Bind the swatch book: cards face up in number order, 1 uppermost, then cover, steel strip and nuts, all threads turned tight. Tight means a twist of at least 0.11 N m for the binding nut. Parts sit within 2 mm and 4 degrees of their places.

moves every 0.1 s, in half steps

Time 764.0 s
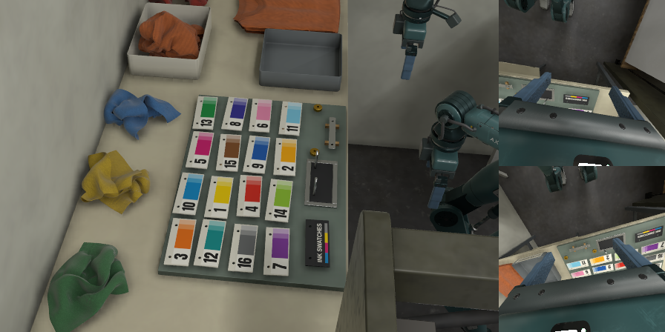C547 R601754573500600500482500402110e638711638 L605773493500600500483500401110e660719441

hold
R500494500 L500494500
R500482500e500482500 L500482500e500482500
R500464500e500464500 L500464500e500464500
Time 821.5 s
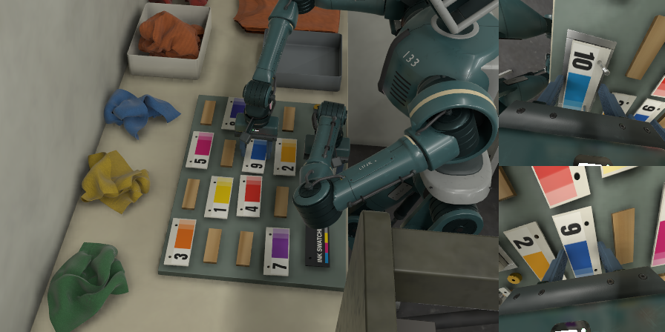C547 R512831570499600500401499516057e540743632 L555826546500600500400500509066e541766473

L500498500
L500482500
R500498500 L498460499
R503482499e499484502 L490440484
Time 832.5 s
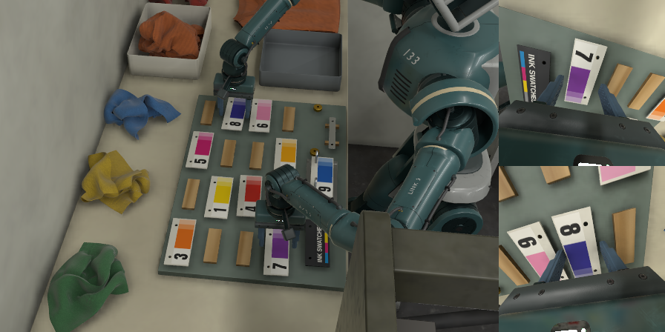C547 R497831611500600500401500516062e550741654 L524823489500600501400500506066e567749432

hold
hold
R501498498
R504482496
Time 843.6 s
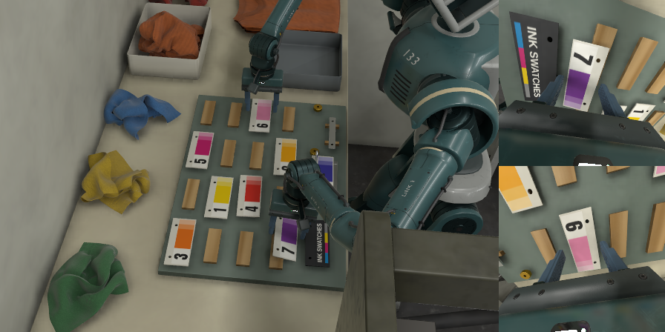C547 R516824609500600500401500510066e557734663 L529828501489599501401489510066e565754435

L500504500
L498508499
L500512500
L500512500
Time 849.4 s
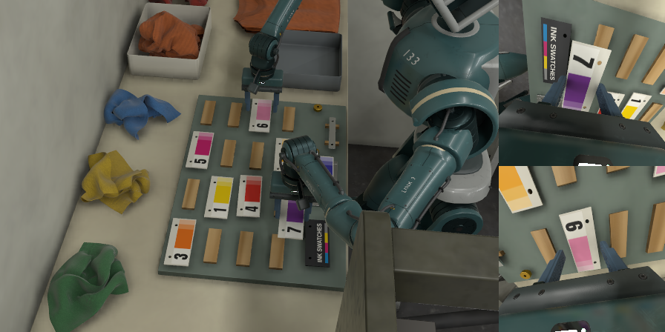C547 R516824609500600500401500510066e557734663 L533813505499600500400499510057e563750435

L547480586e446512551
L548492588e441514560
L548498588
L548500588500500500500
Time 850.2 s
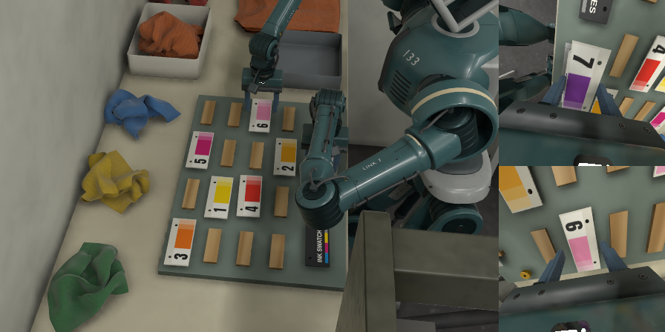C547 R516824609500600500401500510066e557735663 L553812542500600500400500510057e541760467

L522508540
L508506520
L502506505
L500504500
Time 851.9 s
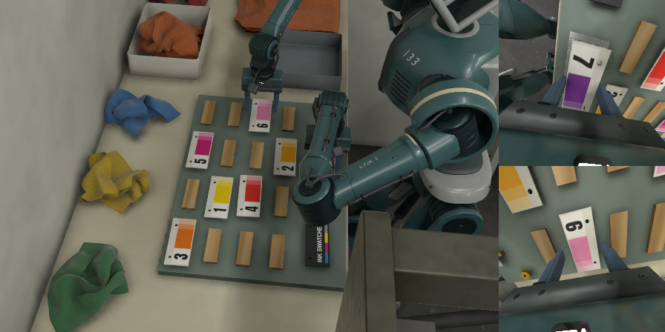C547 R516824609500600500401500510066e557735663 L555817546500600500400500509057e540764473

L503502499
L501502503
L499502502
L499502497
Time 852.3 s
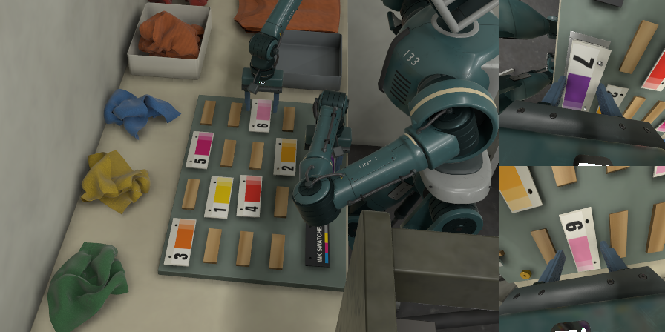C547 R516824609500600500401500510066e557735663 L555818546500600500400500509057e540764473

L499502497
L504502502
L504504502
L500506500
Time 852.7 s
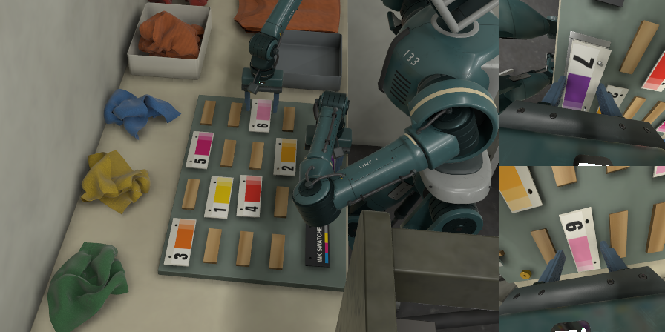C547 R516824609500600500401500510066e557735663 L555819546500600500400500509057e540764473

hold
hold
hold
R499514502 L500520500
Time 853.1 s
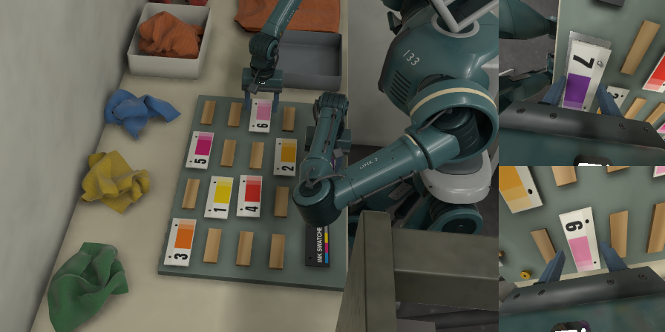C547 R516824609500600500401500510066e557735663 L555819546500600500400500509057e541765473

R496528503 L500536500
R496534503 L500528500
R499530502 L500512500
R499518502
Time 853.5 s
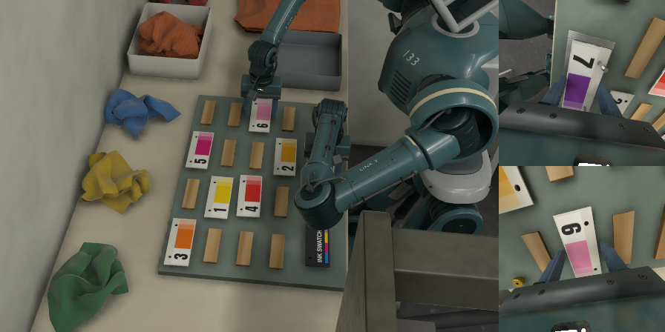C547 R516831610500600500401500510066e556738662 L555824546500600500400500509057e542767473

R500508500
hold
hold
R500500500500500500486 L500500500500500500510
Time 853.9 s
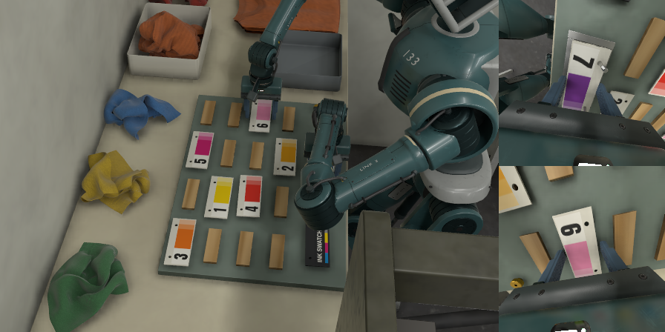C547 R515831609500600500401500510066e556738662 L555824546500600500400500509057e542767473

L500500500500500500509
hold
hold
R500496500 L500496500
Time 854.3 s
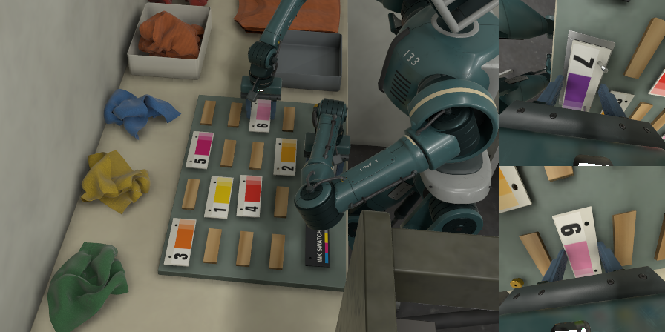C547 R515831610500600500401500510057e556738662 L555824546500600500400500509066e542767473

R503480495 L500480500
R507462486 L495460497
R525452459 L475448483
R543452432 L449446468500498500500
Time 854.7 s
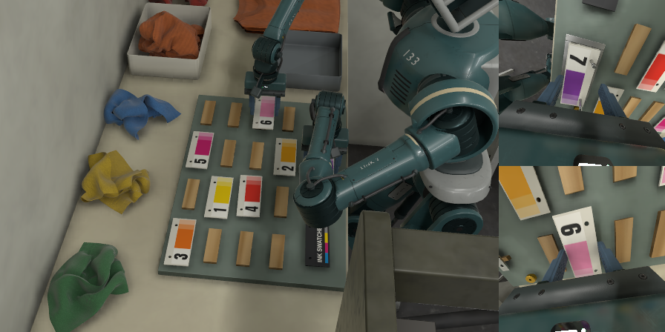C547 R519823603500600500401500510057e556735662 L551816544500600500400500509066e541763471

R551454416e474472467 L426466452
R553456410500502500500 L411492445
R556462410 L406512442500498500500
R556468410501502498500 L408522443
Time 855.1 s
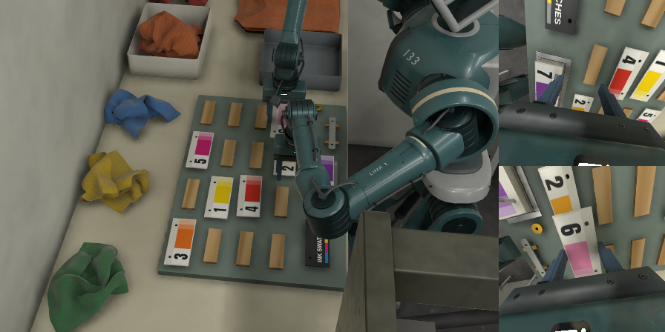C547 R531814584499600500401499511057e550730654 L533814532500600500400500507066e544757459

R555478407 L409526441
R556490405 L410530442
R559498404e463506412 L411530445500498500500
R559500404e467504405 L417528447
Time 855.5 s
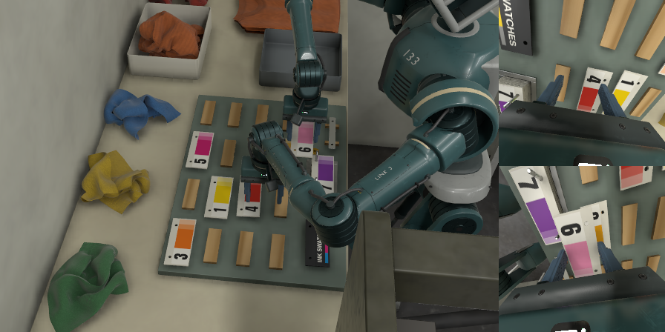C547 R544812564500600500401500512057e541730637 L514821519501600500400501506066e547756454

R556502405 L434522458
R552504410 L456516471
R541506431 L479508488
R528506453
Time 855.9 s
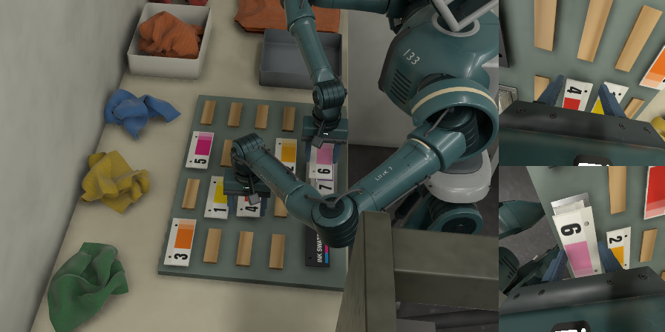C547 R554813546500600500401500512057e537733618 L506824514501600501400501506066e547756454

R513508478 L499498502
R504508493
hold
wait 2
R499502502
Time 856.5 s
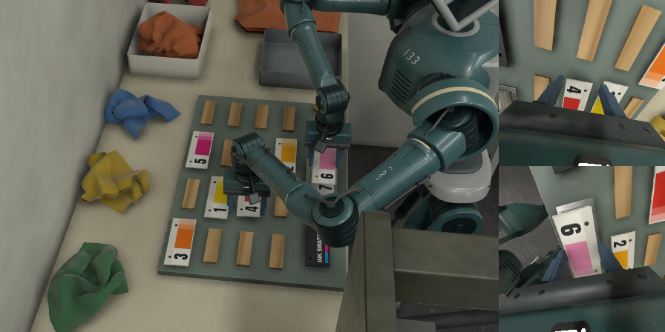C547 R555814544501600500401501512057e537734614 L506823514500600500400500506066e547756454

R499504502501500503500
R499508502
R500510500
R500512500
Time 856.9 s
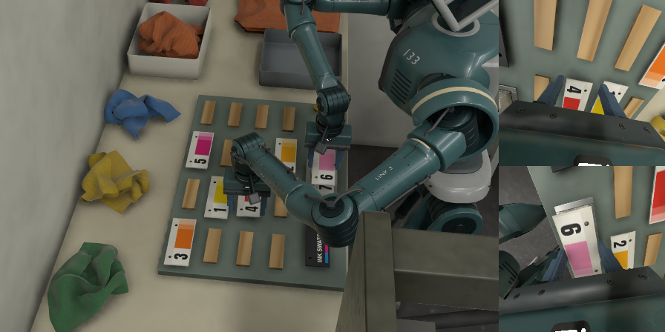C547 R555816545499600500401499512057e537735614 L506823514500600500400500506066e547756454

R500514500
R500514500
R502510501
hold
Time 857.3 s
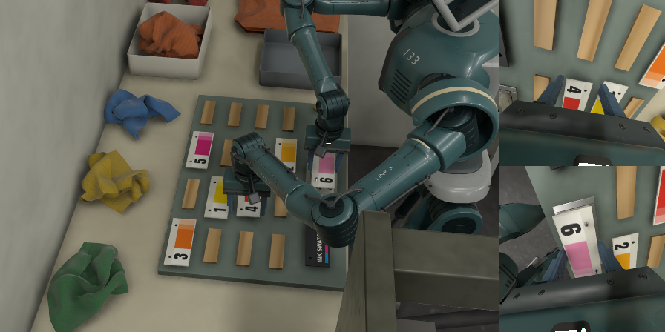C547 R555818545499600500401499512057e537737614 L506823514500600500400500506066e547756454

R501502503
R496502503
R497502501
R501502498
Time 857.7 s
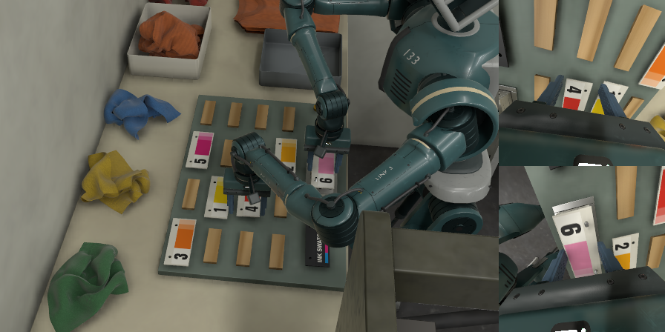C547 R555819545499600500401499512057e537737614 L506823514500600500400500506066e547756454

R503502499
R501502503
R499502502
R496502498
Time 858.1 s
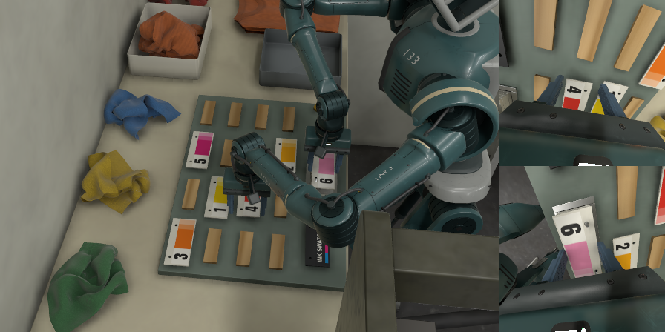C547 R555819545499600500401499512057e537737614 L506823514500600500400500506066e547756454

R498504499
R500504500
R502504501
hold
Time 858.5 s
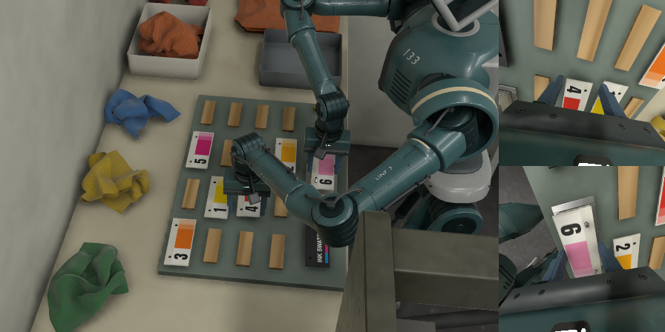C547 R555820545499600500401499512057e537738613 L506823514500600500400500506066e547756454

hold
hold
R500514500
R500526500
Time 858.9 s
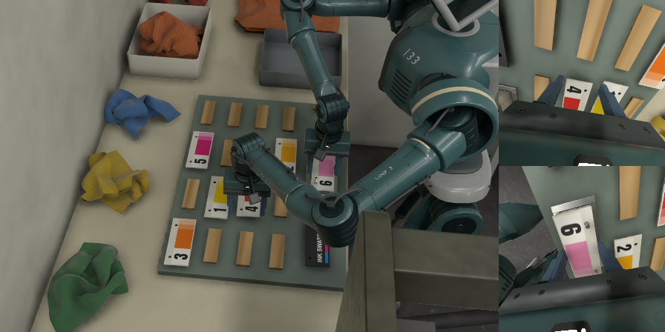C547 R555822545499600500401499512057e537738613 L506823514500600500400500506066e547756454

R500522500
R500510500500500500510
R500502500500500500509
hold
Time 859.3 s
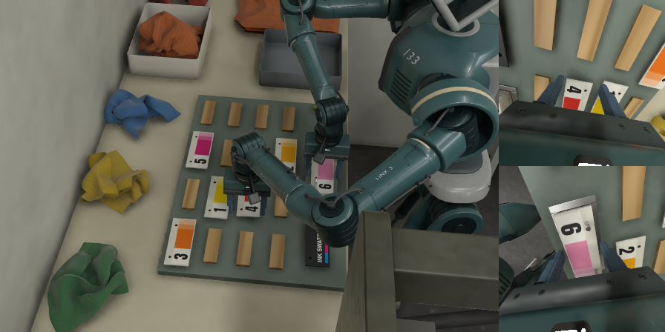C547 R555824545500600500401500512066e537740613 L506823514500600500400500506066e547756454

hold
R500496500
R500478500
R495458502
R468450511
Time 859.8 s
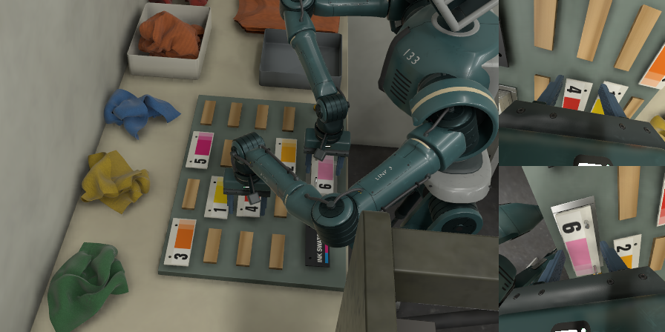C547 R555819545499600500401499512066e537738614 L506823514500600500400500506066e547756454

R435452523
R411472532
R400492535
R395508537
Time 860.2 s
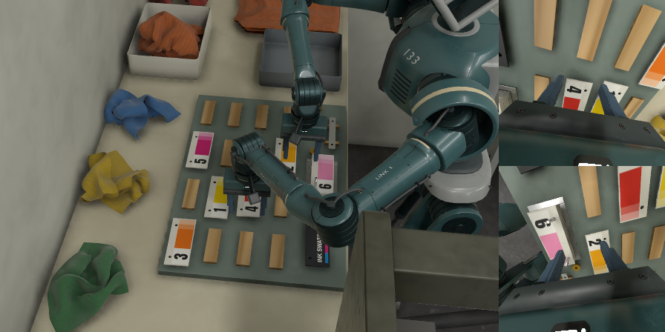C547 R537813551500600500401500512066e538733623 L506823514500600500400500506066e547756454

R392512538
R394516539
R394518539
R395518537
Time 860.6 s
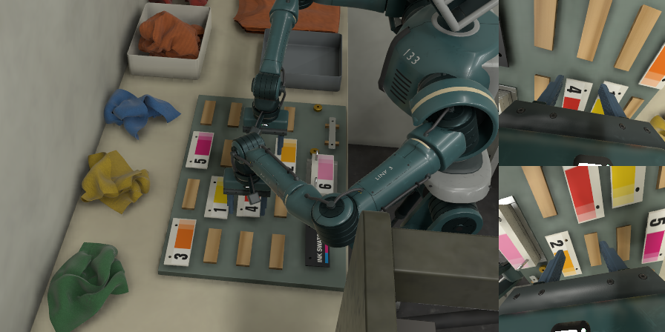C547 R514816559500600500401500512066e538737627 L506823514500600500400500506066e547756454

R395518537
R393518536
R395518537
R395516535
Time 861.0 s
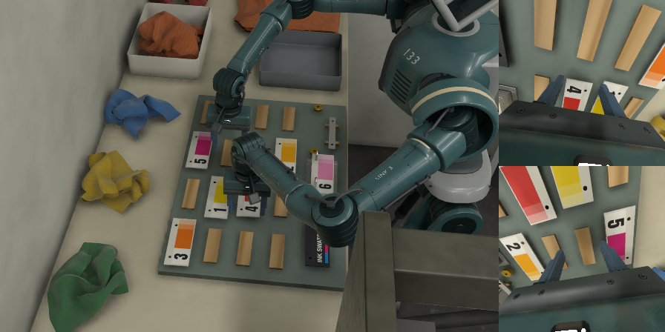C547 R492820568501600500401500512066e538742623 L506823514500600500400500506066e547756454

R402514532
R420512525500498504500
R445508517
R470504507
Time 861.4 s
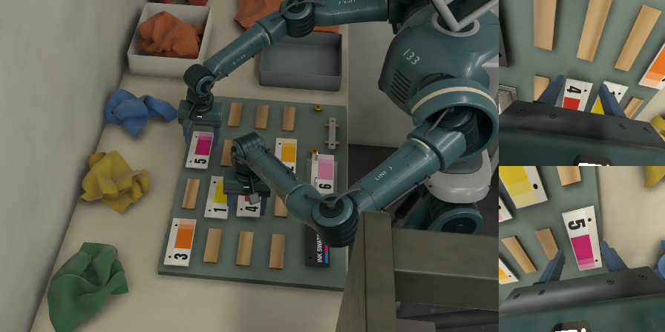C547 R475823574500600500401500511066e538748611 L505823514500600500400500506066e547756454

hold
R498500499
hold
R500502500
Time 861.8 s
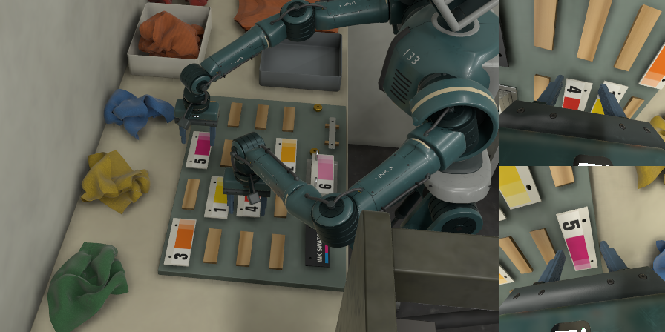C547 R474823574499600500401499511066e538748609 L506823514500600500400500506066e547756454

R503516499500502500500
R506532501
R504536500
R500532500
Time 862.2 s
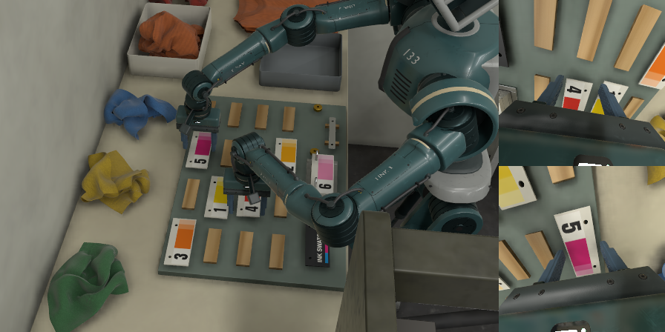C547 R474829574499600500401499512066e538751608 L506823514500600500400500506066e547756454

R500522500
R500510500
hold
hold
R500500500500500500486
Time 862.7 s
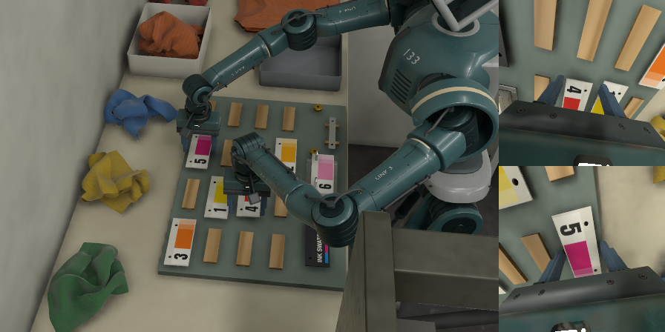C547 R474831574499600500401499512066e539753606 L506823514500600500400500506066e547756454

hold
hold
hold
R500498500
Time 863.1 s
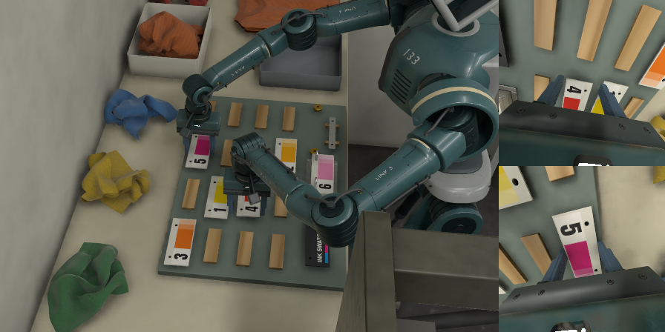C547 R474831574499600500401499512057e539753606 L506823514500600500400500506066e547756454

R504484497
R511466496
R538462487
R564466478499500497500
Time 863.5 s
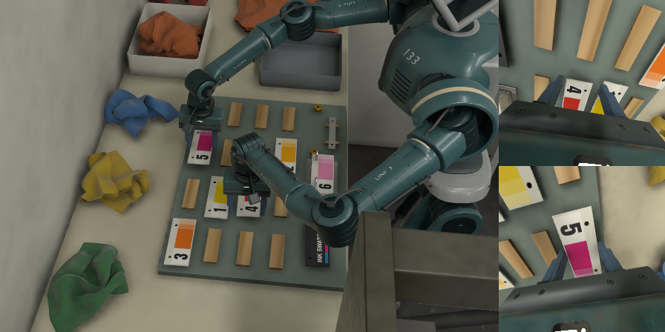C547 R478826572499600500401499512057e538748614 L505823514500600500400500506066e547756454

R584470470
R595472467e499458547
R602474466
R605472465
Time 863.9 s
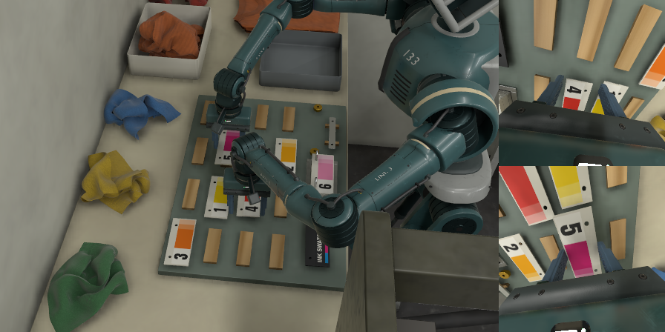C547 R497820566499600500401499512057e538740625 L506823514500600500400500506066e547757454

R603472464
R601474463501500498500
R602476461
R602480461
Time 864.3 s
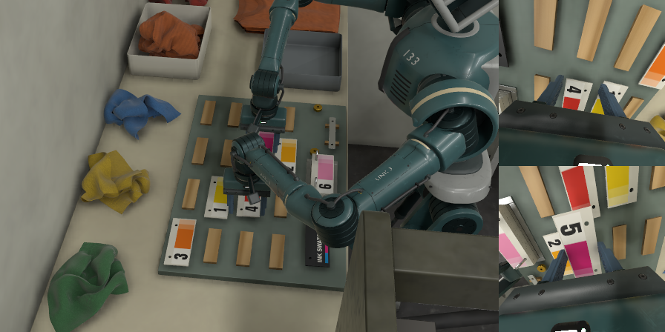C547 R518814558499600500401499512057e538734627 L505823514500600500400500506066e547756454

R604490462
R603496464
R601500463
R598502464501500498500
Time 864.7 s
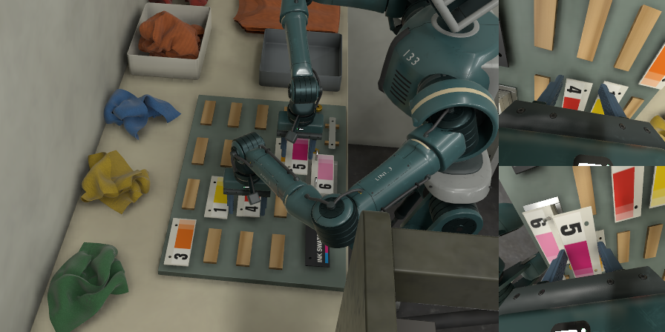C547 R540812550499600500401499512057e537733622 L506823514500600500400500506066e547757454

R585504468e495502455
R563506477e497500461
R535508488
R515510496
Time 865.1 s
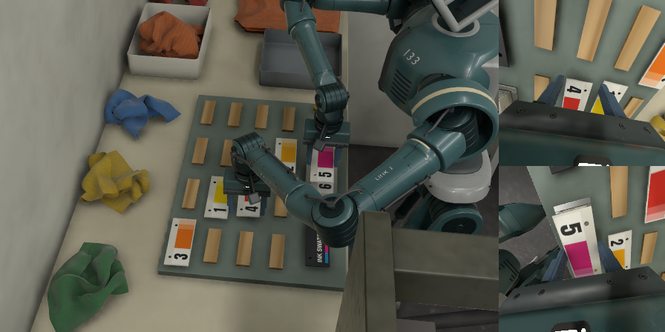C547 R554813545499600500401499512057e537733614 L505823514500600500400500506066e547756454

hold
hold
R498500499
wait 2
R500502500
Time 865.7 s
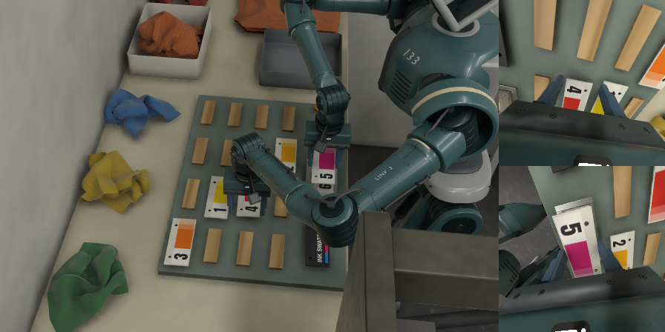C547 R555814545500600500401500512057e537734614 L506823514500600500400500506066e547756454

hold
R501506498
R501510498
R500514500
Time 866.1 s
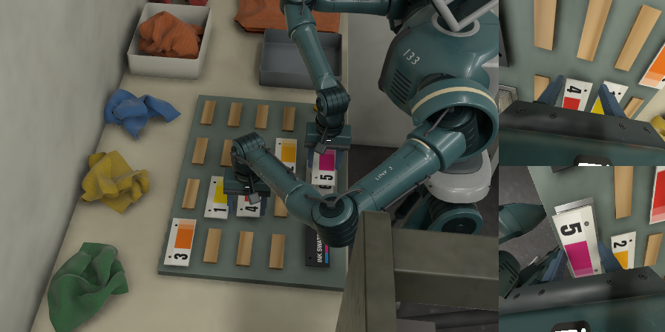C547 R555816545500600500401500512057e537735614 L506823514500600500400500506066e547756454

R500514500
R502514501
R502510501
R502504501
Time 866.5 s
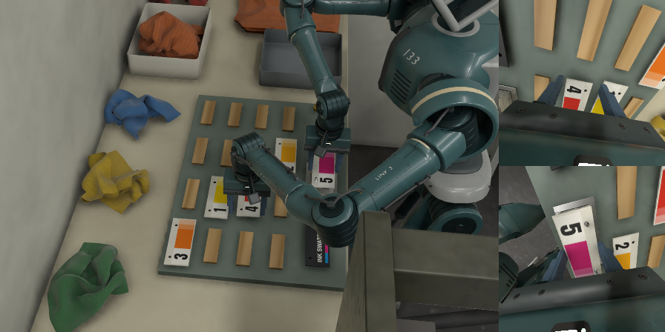C547 R555818545499600500401499512057e537736613 L506823514500600500400500506066e547756454

R499504502
R496502503
R497502501
R501502498
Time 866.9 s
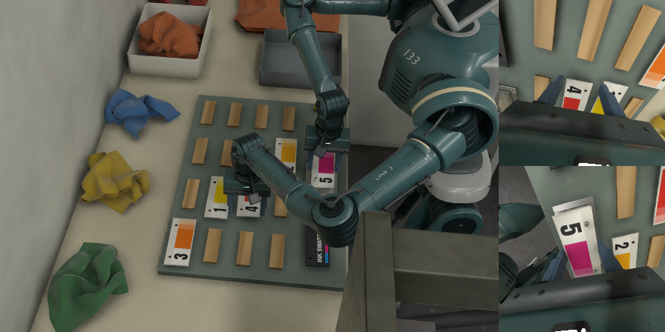C547 R555818545500600500401500512057e537736613 L506823514500600500400500506066e547756454

R503500499
R501500503
R499500502
R496502498
